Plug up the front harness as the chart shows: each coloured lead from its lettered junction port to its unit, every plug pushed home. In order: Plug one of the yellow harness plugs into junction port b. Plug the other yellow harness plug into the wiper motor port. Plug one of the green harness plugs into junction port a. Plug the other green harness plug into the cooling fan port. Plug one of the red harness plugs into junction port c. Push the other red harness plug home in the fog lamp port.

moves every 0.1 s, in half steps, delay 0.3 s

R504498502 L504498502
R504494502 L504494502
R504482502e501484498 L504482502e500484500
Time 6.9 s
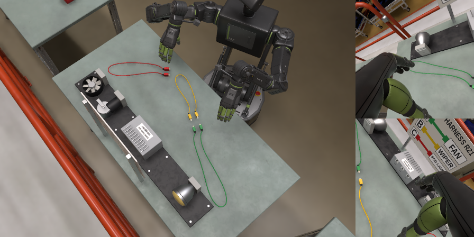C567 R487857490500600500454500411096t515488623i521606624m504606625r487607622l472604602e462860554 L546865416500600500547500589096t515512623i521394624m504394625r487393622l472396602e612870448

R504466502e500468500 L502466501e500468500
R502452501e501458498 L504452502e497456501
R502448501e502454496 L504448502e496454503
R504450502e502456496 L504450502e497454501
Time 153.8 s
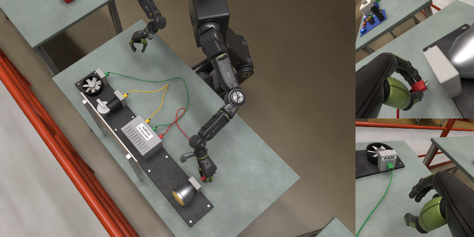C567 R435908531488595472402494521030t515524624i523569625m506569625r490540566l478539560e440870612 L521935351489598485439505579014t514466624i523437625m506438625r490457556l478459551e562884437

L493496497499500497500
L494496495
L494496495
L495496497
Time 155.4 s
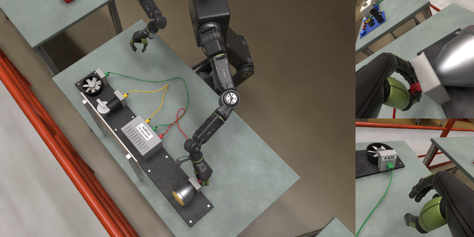C567 R436908531488595472402494521030t515524624i523569625m506569625r490540566l478539560e440870611 L515935346490598485438506579014t509465623i523437625m506436626r490457556l478459551e553880433

hold
L496500500
hold
hold
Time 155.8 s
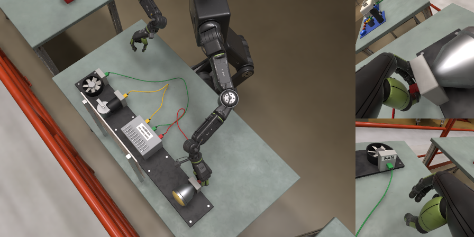C567 R436908531488595472402494521030t515524624i523569625m506569625r490540566l478539560e441870611 L515935346491598485438506578014t509466624i523438624m505437626r490457556l478459551e552878432

hold
L495498502
L498498504
L502498505
L503498508
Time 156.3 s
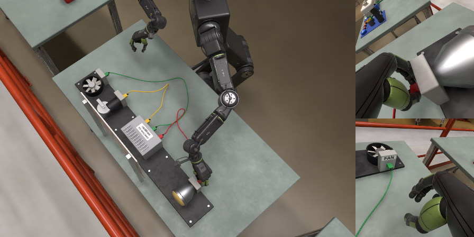C567 R436908531488595472402494521030t515524624i523569625m506569625r490540566l478539560e440870611 L516935346491599485438506578014t509466624i524438624m507437626r490457556l478459551e552878432

L503498508
hold
hold
L507498508
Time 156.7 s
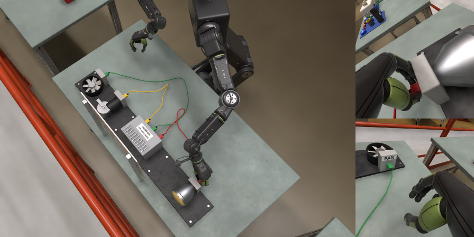C567 R435908531488595472402494521030t515524624i523569625m506569625r490540566l478539560e440870611 L516935347491598485438506578014t511466624i524437625m507437626r490457556l478459551e554879433

L514500513
L518500517t504471487
L526498521
L526494521
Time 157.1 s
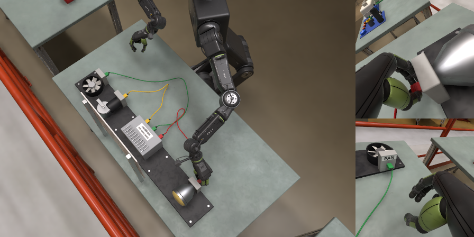C567 R435908531488595472402494521030t515524624i523569625m506569625r490540566l478539560e440870612 L516935347490598485438506578014t512466624i524437625m507437626r490457556l478459551e555880433

L525496523
L526498524
L528498524
L526496521
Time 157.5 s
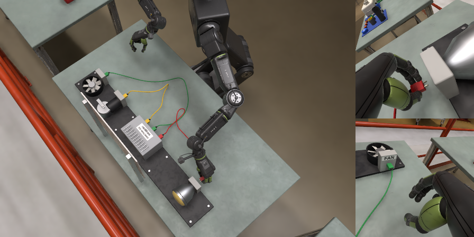C567 R435908531488595472402494521030t515524624i523569625m506569625r490540566l478539560e440870612 L521935351491598485438506578014t512466624i524437625m507437626r490457556l478459551e560883436

L518496517
L510498511t504472488
hold
hold
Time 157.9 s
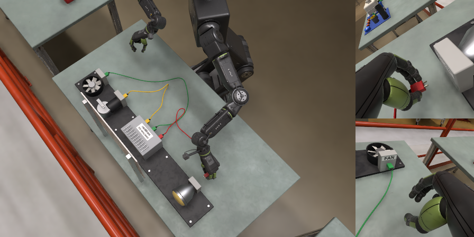C567 R435908531488595472402494521030t515524624i523569625m506569625r490540566l478539560e440870612 L526935355491598485438506578014t512466624i524437625m507437626r490457556l478459551e567886440

hold
hold
L502496501
L504496502
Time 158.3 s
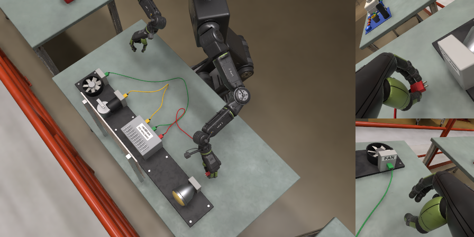C567 R435908531488595472402494521030t515524624i523569625m506569625r490540566l478539560e440870612 L527935356491598485438506578014t511466624i524437625m507437626r490457556l478459551e568886441

hold
L501496503
hold
hold
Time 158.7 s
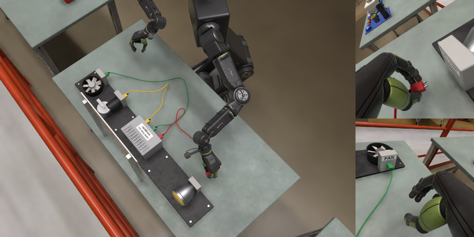C567 R435908531488595472402494521030t515524624i523569625m506569625r490540566l478539560e440870612 L527935356491598485438506578014t511466624i524437625m507437626r490457556l478459551e568886441

L500496500
L496496498500498500500
L493496497500496500500
L491496496500496500500
L493496497500496500500
L494496495500496500500
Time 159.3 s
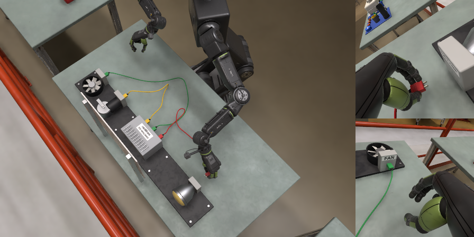C567 R435908531488595472402494521030t515524624i523569625m506569625r490540566l478539560e440870612 L527935356491598485438506578014t511466624i524437625m507437626r490457556l478459551e567886440

L494496495500496500500
L493498497
L493496497500498500500
L493496497500496500500
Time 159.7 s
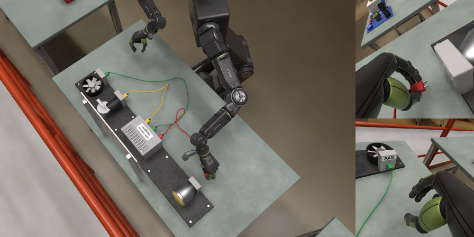C567 R435908531488595472402494521030t515524624i523569625m506569625r490540566l478539560e440870612 L525935354492599485435506576014t511466624i524437625m507437626r490457556l478459551e564885438

L493496497e485486489
L494496495500498500500
L494496495500498500500t504472488i498512496m498517492
L493498497500498500500
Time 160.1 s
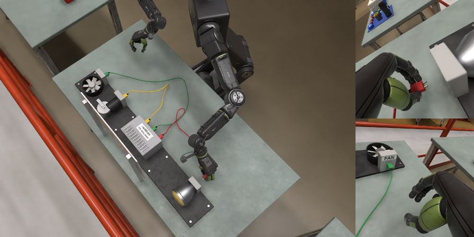C567 R435908531488595472402494521030t515524624i523569625m506569625r490540566l478539560e440870612 L523935353492599485433506574014t511466624i524437625m507437626r490457556l478459551e561884437

L491496496500498500500
L493496497
L494496495500498500500
L494496495
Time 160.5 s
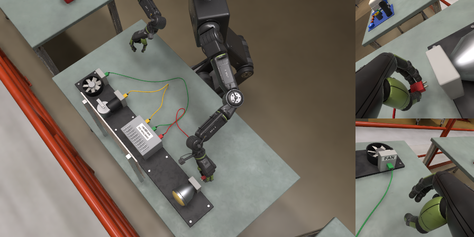C567 R435908531488595472402494521030t515524624i523569625m506569625r490540566l478539560e440870612 L521935351493599485432506573014t510466624i524437625m507437626r490457556l478459551e559882435

L493494497
L495496497
L495496496
L494496495
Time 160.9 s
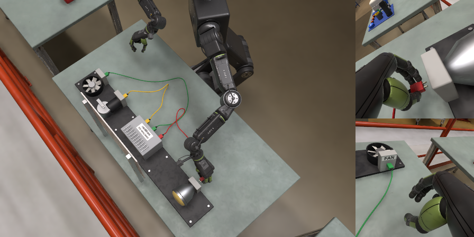C567 R435908531488595472402494521030t515524624i523569625m506569625r490540566l478539560e440870612 L519935350493599485431506572014t510466624i524437625m506437626r490457556l478459551e556880433

L493496497500498500500
L495496497
L495494497
L496496498
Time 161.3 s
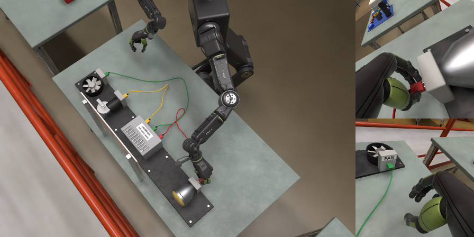C567 R435908531488595472402494521030t515524624i523569625m506569625r490540566l478539560e440870612 L517935348493599485431506572014t510466624i524437625m506437626r490457556l478459551e553879432

L494496499
L492496498
L488496497
L486496496
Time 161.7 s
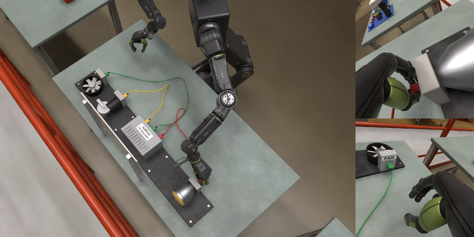C567 R435908531488595472402494521030t515524624i523569625m506569625r490540566l478539560e440870612 L516935347494599486430506572013t509465623i524438625m506436626r490457556l478459551e550878431

L485498495
L483498494t509473489
L483496494498502504500
L481496493
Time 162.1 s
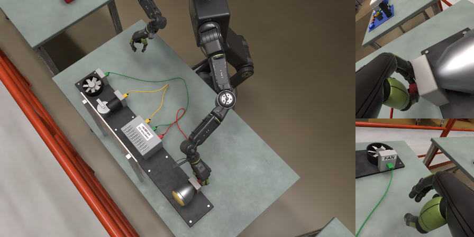C567 R436908531488595472402494521030t515524624i523569625m506569625r490540566l478539560e440870611 L515935346494599486430506571013t507465623i524438625m506436626r490457556l478459551e548877431

L479498492t513472489m499518492
L497498501500500500500 B500500500
hold
hold
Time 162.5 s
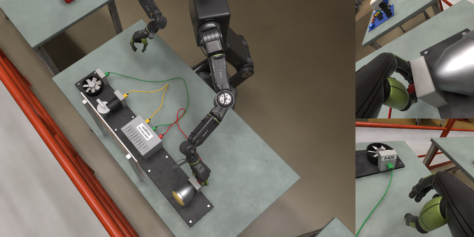C567 R436908531488595472402494521030t515524624i523569625m506569625r490540566l478539560e440870611 L515935346494599486430506571012t504464622i523439624m506435626r490457556l478459551e546877430

L496498500
hold
hold
L498498504
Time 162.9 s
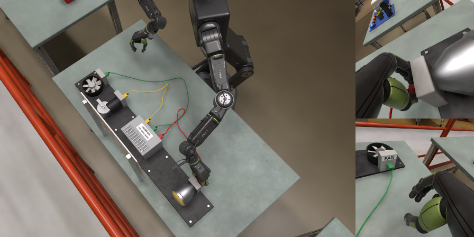C567 R435908531488595472402494521030t515524624i523569625m506569625r490540566l478539560e440870611 L515935346495599486429506570013t505465623i523439624m505436626r490457556l478459551e546877430

L502498505
L506498507
L507498508t510472488m500517492
hold
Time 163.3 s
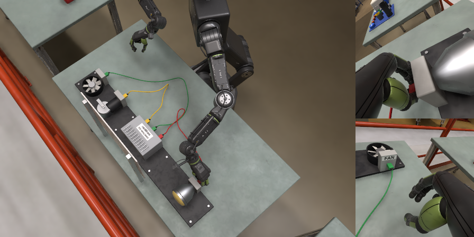C567 R435908531488595472402494521030t515524624i523569625m506569625r490540566l478539560e440870611 L515935346495599486429506571013t506465623i524438625m505436626r490457556l478459551e547877431

hold
hold
Lt504485495i499506498m499509497
L505498504t499500500i499500500m499500500
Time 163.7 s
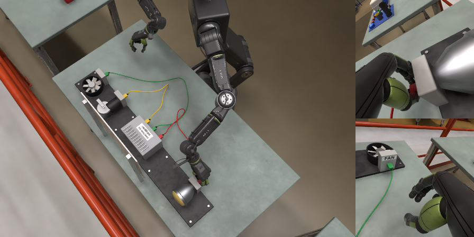C567 R435908531488595472402494521030t515524624i523569625m506569625r490540566l478539560e440870611 L515935346494599486430506571013t508465623i524438625m507436626r490457556l478459551e549877431

Lt500502500i500498500m500498500
Lt500504500i500496500m500496500
L503498504t500504500i500496500m500496500
Li500498500
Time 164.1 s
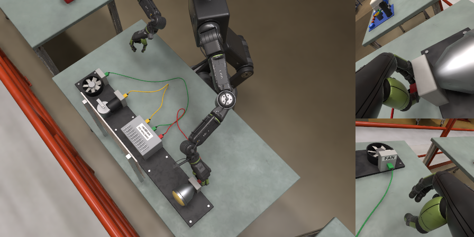C567 R435908531488595472402494521030t515524624i523569625m506569625r490540566l478539560e440870611 L515935346494599486430506571016t507467623i524437625m507435626r490457556l478459551e549877431

Lt502503500m500499499r500501502l500501501
Lt504503500m500501499r500502504l500501503
Lt506504500i500498500m500499499r500501503l501502506
Lt505503501m500499500r500501506
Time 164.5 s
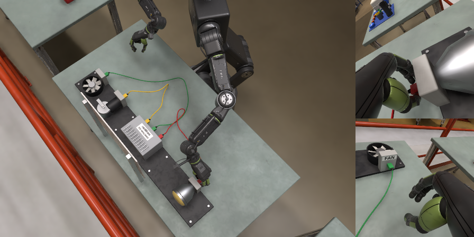C567 R435908531488595472402494521030t515524624i523569625m506569625r490540566l478539560e440870611 L516935346494599486429506571024t507471623i524433625m507431626r490457556l478459551e549877431

Li500498501
Lt502501501r500500504l500500502
Li500499500r500500502l500500502
Lr500500502
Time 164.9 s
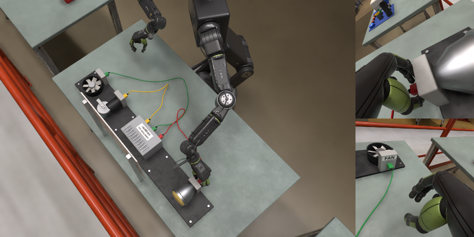C567 R435908531488595472402494521030t515524624i523569625m506569625r490540566l478539560e440870611 L515935346494599486430506571029t513475624i524432625m507430625r490459561l479461556e549877431

Ll500500502
L505498504501504503500
L506498505501508507500r500501501
L509498504499512511500
L511496505501514512500l501500500
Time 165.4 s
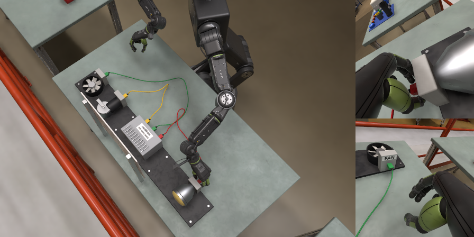C567 R435908531488595472402494521030t515524624i523569625m506569625r490540566l478539560e440870611 L515935346494599486430506571030t515476625i524431625m507430626r490459565l478461559e549877431

L511496505500510509500
hold
L501496503
hold
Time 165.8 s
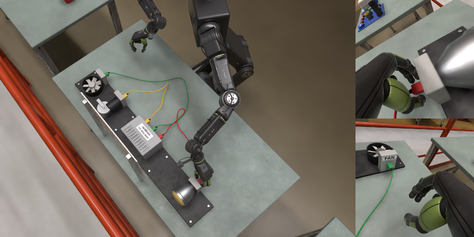C567 R435908531488595472402494521030t515524624i523569625m506569625r490540566l478539560e440870611 L517935347486598488436500577030t515476625i524431625m507430626r490460566l479461559e554880433

Lt500494500i500504501m500506500
hold
Lt500494500i500505500m500506500
Lt500495500i500507500m500506500
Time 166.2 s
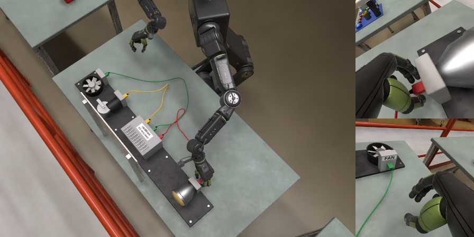C567 R435908531488595472402494521030t515524624i523569625m506569625r490540566l478539560e440870611 L517935347485598487437500577030t515475625i524431625m507430626r490460566l479461559e556881434

Lt500499500i500507500m500506500
Li500506499m500501499
Lt501492498i499504499m499504498
Lt502479494i498508497m499508496r500499498l500500498
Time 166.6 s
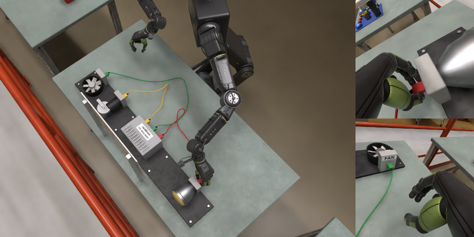C567 R435908531488595472402494521030t515524624i523569625m506569625r490540566l478539560e440870611 L517935347485598487437500577018t515470625i524437626m507437626r490460566l479461559e556881434

Lt503469488i497513495m499514494r500500497
Lt504467486i497515494m499515493r500500497l501500497
Li497516494m499516493r500500497
Lr500500497l501499498
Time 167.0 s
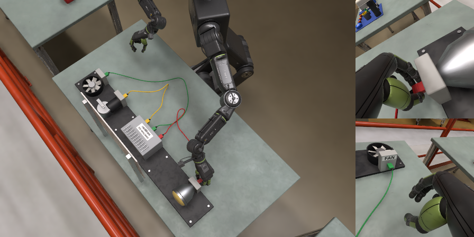C567 R435908531488595472402494521030t515524624i523569625m506569625r490540566l478539560e440870611 L517935347485598487437500577015t515469625i524439626m506439625r490460565l479461558e556881434

Lr500500497l500500498
Lr500500497l500500498
hold
Lr500499497l500499498
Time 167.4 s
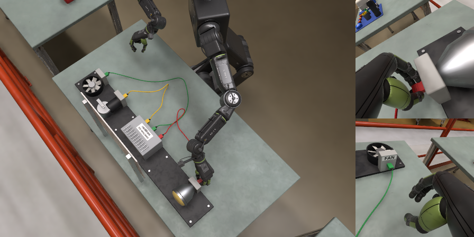C567 R435908531488595472402494521030t515524624i523569625m506569625r490540566l478539560e440870611 L517935347485598487437500577014t515468625i523439626m506439625r490460561l479460556e556881434

hold
L502496501499502502500
Lt503469487r500499499l500499498
hold
L498498499499500502500
L494496499m499515493r499499499
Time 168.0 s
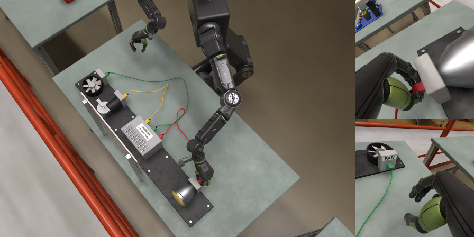C567 R435908531488595472402494521030t515524624i523569625m506569625r490540566l478539560e440870611 L517935347484598487437500578014t515468625i523440626m506439625r490459557l478459553e556881434

L492496498e492488494
L490496498
L489496495
L486496493
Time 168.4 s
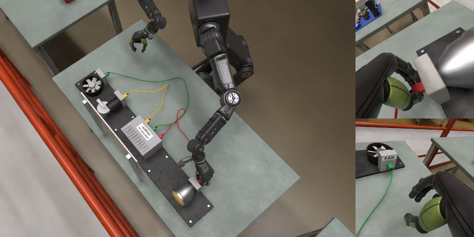C567 R435908531488595472402494521030t515524624i523569625m506569625r490540566l478539560e440870611 L517935347484598487437500578014t513468625i523440626m506439626r490458557l478459551e556881434

L484494492
L482494491t508468487r500499499
L480494491
L478494490
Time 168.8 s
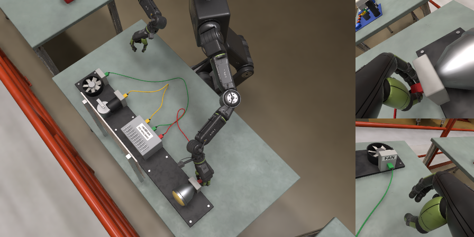C567 R436908531488595472402494521030t515524624i523569625m506569625r490540566l478539560e440870611 L516936346484598487437500577014t511468624i522440626m505439626r490458556l478459551e554879433

L497500501500500500500
hold
Lt509469487
hold
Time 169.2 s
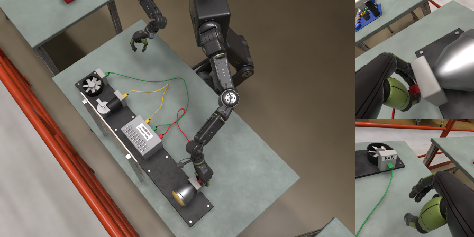C567 R436908531488595472402494521030t515524624i523569625m506569625r490540566l478539560e440870611 L516936345485598488437500577013t507468624i522441625m504439626r490457556l478459551e552878432

hold
hold
L498498504
L502498505
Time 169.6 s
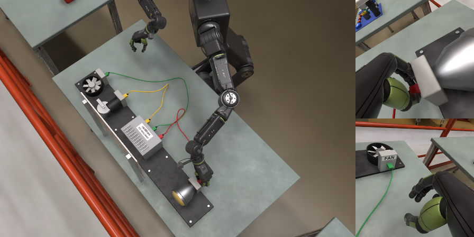C567 R435908531488595472402494521030t515524624i523569625m506569625r490540566l478539560e440870611 L516936345485598488436500577013t508468624i523441625m505439626r490457556l478459551e553879432

L504500506
L506498507
L506498507
hold
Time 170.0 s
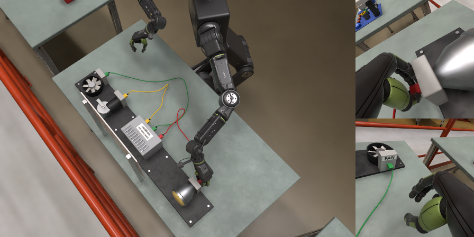C567 R435908531488595472402494521030t515524624i523569625m506569625r490540566l478539560e440870611 L516936346484598488437500577013t509468624i523441626m505439626r490457556l478459551e554879433

hold
Lt505473490i498513495m500513494
L503500504t502488497i499506498m500506498
Lt500501500i500499500m500499500
Lt500503500i500497500m500497500
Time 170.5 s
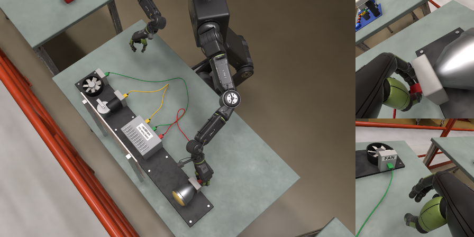C567 R435908531488595472402494521030t515524624i523569625m506569625r490540566l478539560e440870611 L516936346484598487437500578014t510468624i523440626m505439626r490457556l478459551e555879433

Lt500504500i500495500m500495500
Lt502507500i500491500m500491500r500501504l500501503
Lt504506500i500493500m501494500
Lt504503500i501496500r500502507l501502506
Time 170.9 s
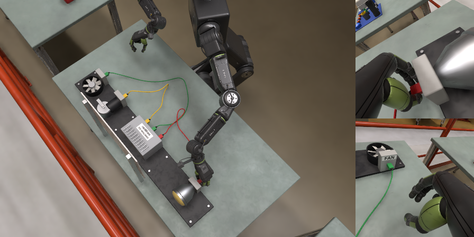C567 R435908531488595472402494521030t515524624i523569625m506569625r490540566l478539560e440870611 L516936346484598488437500577018t510471624i523438626m505437626r490457556l478459551e555879433

Lt503500500m501500500l501501504
Lr500500504
Lt501499500r500500502l500500502
Lr500500502
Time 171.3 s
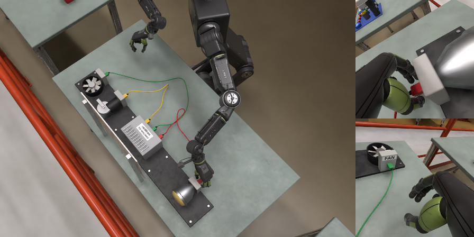C567 R435908531488595472402494521030t515524624i523569625m506569625r490540566l478539560e440870611 L517936346485598488437500577032t513477624i523430626m506430626r490459560l478460554e555879433

Ll500500502
Lr500500502
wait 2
L503496504
L505496504r500501500
hold
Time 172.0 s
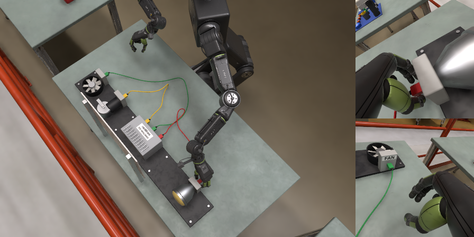C567 R435908531488595472402494521030t515524624i523569625m506569625r490540566l478539560e440870611 L516936346484598488437500577031t515476624i524430626m506430626r490459566l478461559e555879433

hold
hold
L503492508
L506488512
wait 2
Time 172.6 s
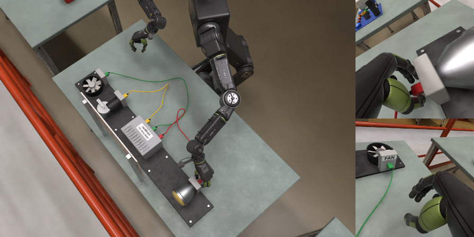C567 R435908531488595472402494521030t515524624i523569625m506569625r490540566l478539560e440870611 L517936346485598488437500577031t515476624i524430626m506430626r490460566l478461559e555880433

L503498504
Lt500495500i500506500m500506500
hold
Lt500495500i500507500m500507499
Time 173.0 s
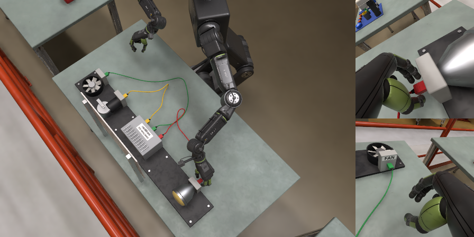C567 R435908531488595472402494521030t515524624i523569625m506569625r490540566l478539560e440870611 L517935347484598488437500577031t515476624i524430626m506430626r490460566l478461559e557880434

Lt500495500i500507499m500507499
Lt500496500i500507500m500502500
Lt500500499i500502500m500501500
Lt501489496i499506498m500505497r500499499l501500499
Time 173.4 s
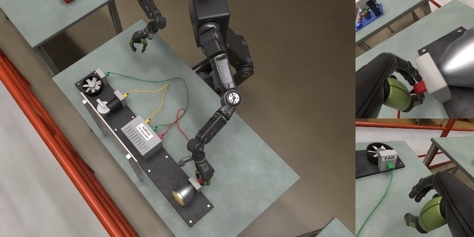C567 R435908531488595472402494521030t515524624i523569625m506569625r490540566l478539560e440870611 L517935347485598488437500577019t515471624i524437626m506436626r490460566l478461559e557880434

Lt502477492i497511495m499511495r500500497l501500497
Lt503470488i497515494m499514493
Li497515494r500500497
Li498516494m500514494r500500497l501500498
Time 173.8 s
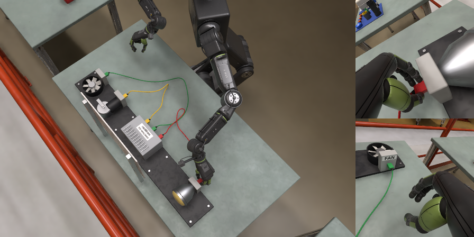C567 R435908531488595472402494521030t515524624i523569625m506569625r490540566l478539560e440870611 L517935347485598488437500577016t515469624i524439626m506438625r490460566l479461559e557880434

Ll501499498
Lr500500497l500499498
hold
Lr500499497l500500498
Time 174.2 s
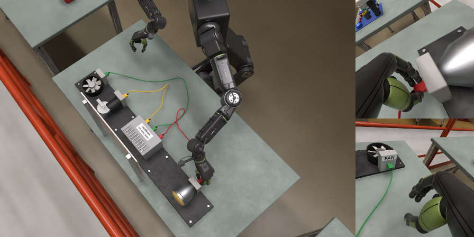C567 R435908531488595472402494521030t515524624i523569625m506569625r490540566l478539560e440870611 L517935347484598488437500577013t515468624i524439625m506439625r490460562l479460555e557880434

hold
L498496504498496499500r500499498l500499498
L498496504498494499500
L498496504500494500500t504473489m498514493r500499498l500499499
L496496503
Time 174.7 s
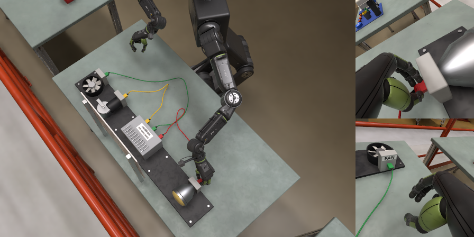C567 R435908531488595472402494521030t515524624i523569625m506569625r490540566l478539560e440870611 L517935347485598488436500577013t515468624i525439625m507439625r490459558l479460553e557880434

L494496499
L492496498r499498499l500500499
L488496497
L486496496
